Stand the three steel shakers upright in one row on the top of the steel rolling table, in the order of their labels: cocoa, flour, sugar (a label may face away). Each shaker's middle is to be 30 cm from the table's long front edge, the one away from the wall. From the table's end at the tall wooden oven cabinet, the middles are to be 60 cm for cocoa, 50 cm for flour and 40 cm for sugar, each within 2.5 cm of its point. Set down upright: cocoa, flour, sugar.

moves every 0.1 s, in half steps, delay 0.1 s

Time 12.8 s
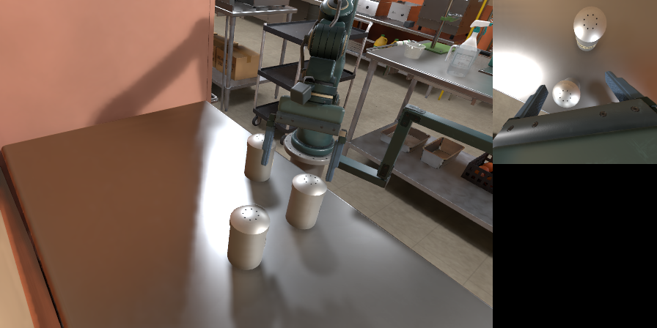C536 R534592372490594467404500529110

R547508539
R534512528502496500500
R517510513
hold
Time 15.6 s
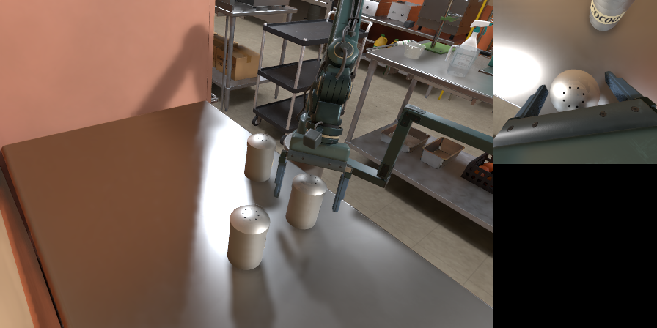C536 R541613373491594467404500527099

R500500500500500500460
R500500500500500500490
R500500500500500500490
R496486500500500500490
R488464499
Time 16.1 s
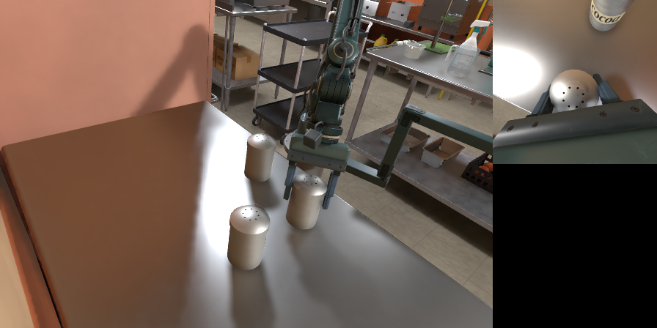C536 R541613373491594467404500527068

R464444494
R433436490498498500500
R403444486
R387464483500498500500
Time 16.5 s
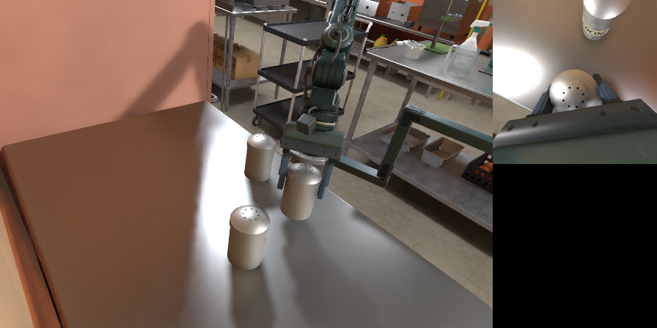C536 R535605372491594467403500526068

R379486482500498500500
R377502482500498500500
R385512485
R401522486500498500500
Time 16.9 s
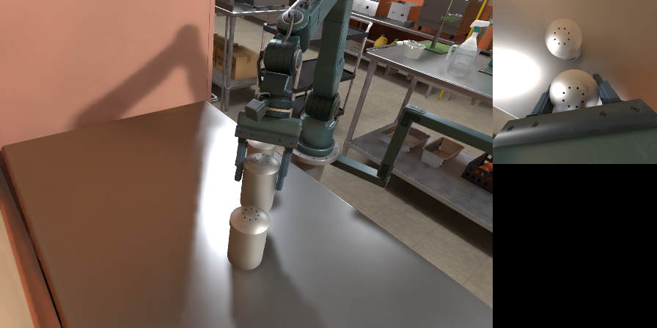C536 R512600369492594467403500525068

R425528491
R451532493
R478528497
R492514499500500502500
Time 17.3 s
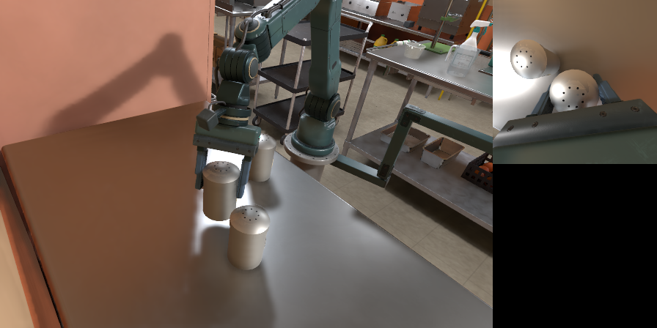C536 R497605367492594467403501524068

R498504500
hold
hold
R502510500
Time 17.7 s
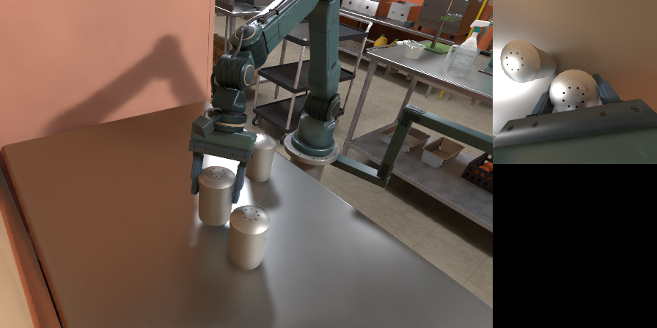C536 R496607367492594467403500524068

R500520500
R500524500
R500520500
R500514500
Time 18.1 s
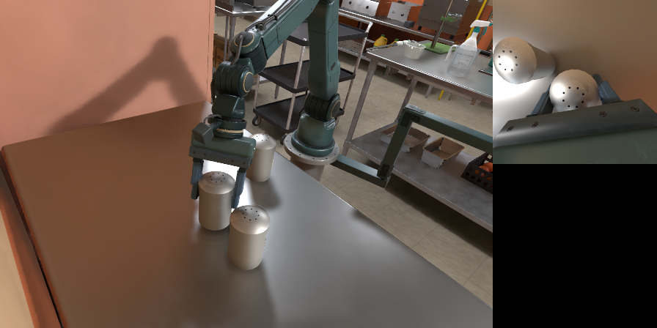C536 R496611367492594467403500524068

R500512500
hold
hold
hold
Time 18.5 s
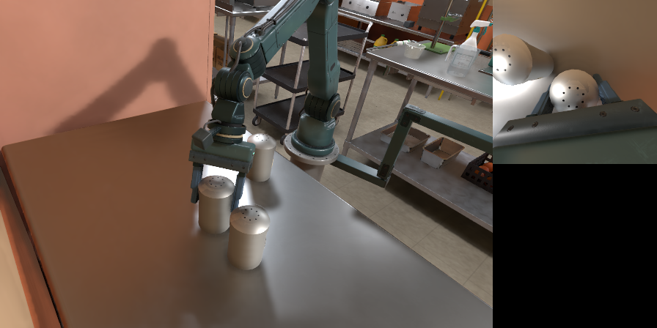C536 R496613367492594467403500524068

R500500500500500500540
R500500500500500500540
R500500500500500500540
R500500500500500500538
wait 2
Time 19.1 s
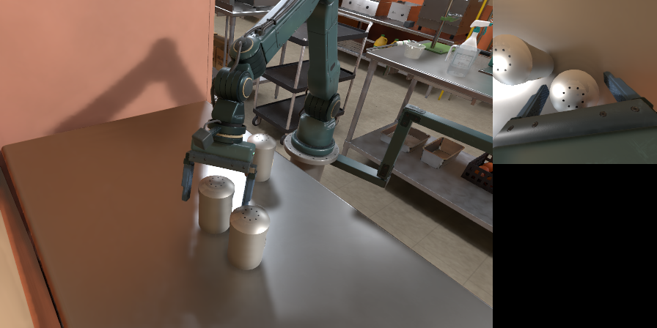C536 R496613367492594467403500524108

hold
hold
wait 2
R503474510
R505446522
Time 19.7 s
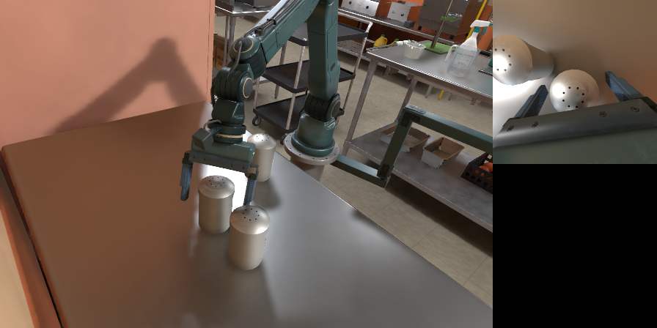C536 R496613367492594467403500524110

R510416535500502500500
R517408547500506500500
R533424570500510500500
R548454591502512498500
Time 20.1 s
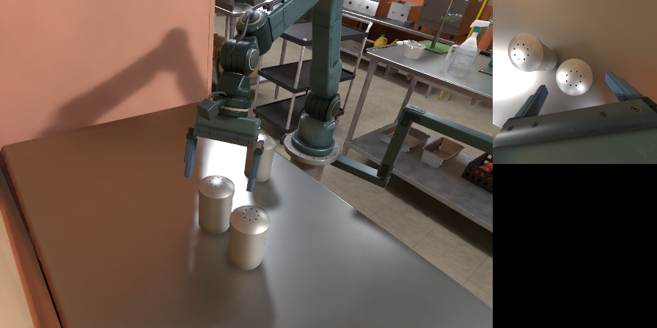C536 R497600372491594467403500525110

R559478606502514498500
R561486606502514498500
R561492606502514500500
R561494604504514500500
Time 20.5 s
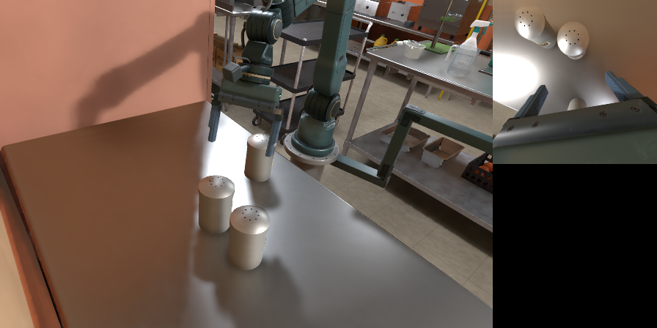C536 R508593391489594468406500534110

R556498597502514500500
R549500585502512498500
R536508564502508498500
R527512544502506500500
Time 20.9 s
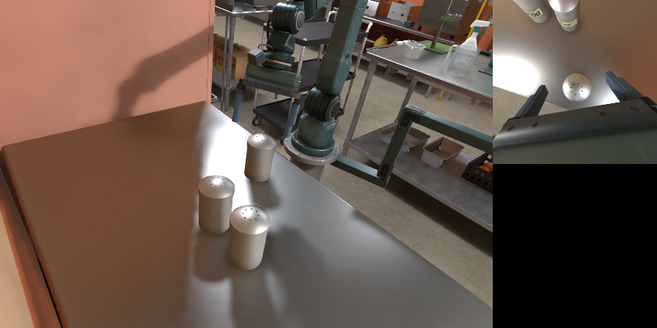C536 R518592410486594470409500542110

R513510523
hold
hold
hold
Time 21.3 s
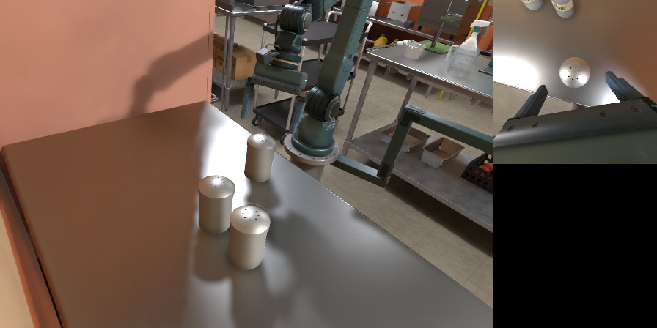C536 R522594416485595471410500544110

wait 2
R498522494
R493544486
R491562483
R491566481
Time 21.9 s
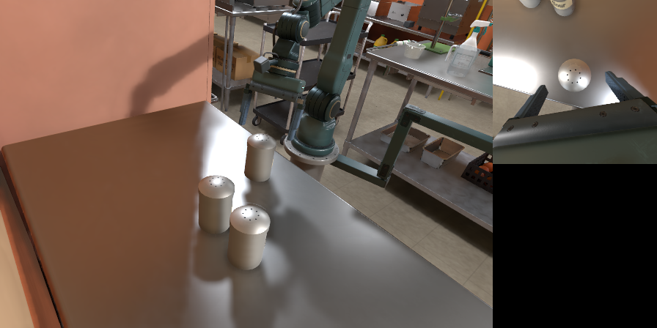C536 R521599414485595471410500544110

R493560482
R493552484
R493538488
R496526492
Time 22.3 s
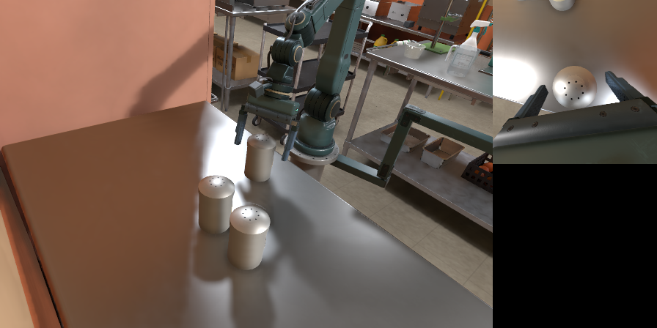C536 R520610411486595471410500544110

R498514496
R500506498
hold
hold
R500500500500500500460
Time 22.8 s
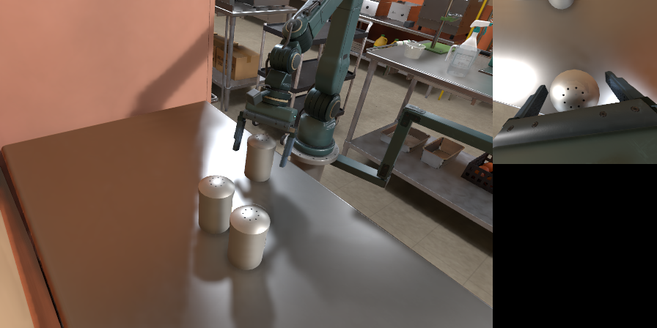C536 R519613410485595471410500544110

R500500500500500500460
R500500500500500500460
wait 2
R500500500500500500460
R500500500500500500460
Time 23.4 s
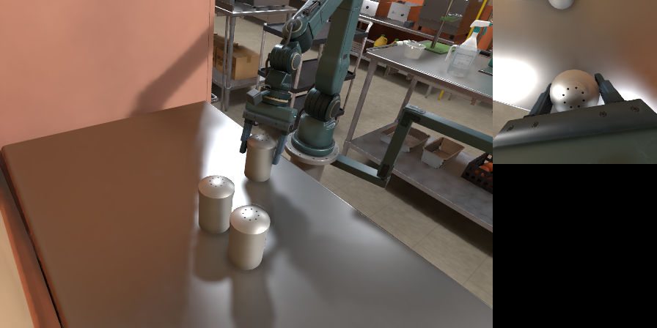C536 R519613410485595471410500544067

R500500500500500500490
R496486498500500500490
R490464493500498500490
R471444482500494500500
R444434465500490500500
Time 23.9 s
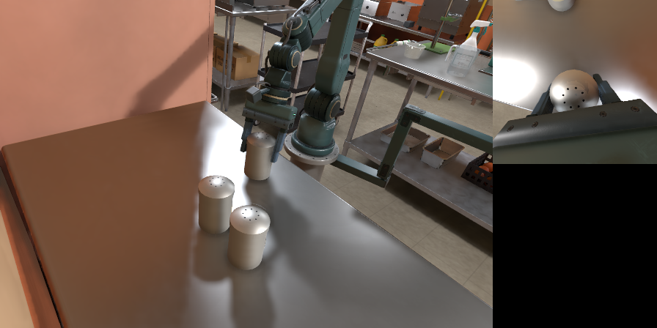C536 R518611410486595471410500544067

R419446451500486500500
R404464440500482500500
R396486436500480500500
R394500437500480500500
